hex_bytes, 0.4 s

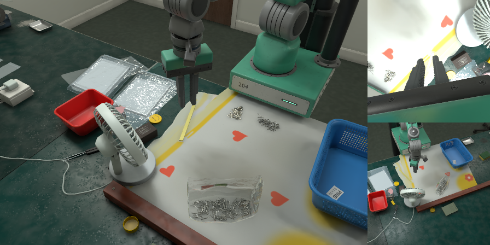R 6 497 610, 1 100 0, -95 1 -30, 19. Camera 681, 0 69 73, 100 1 0

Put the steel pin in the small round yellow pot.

5C5AB2A9A8037FE2F2EA4
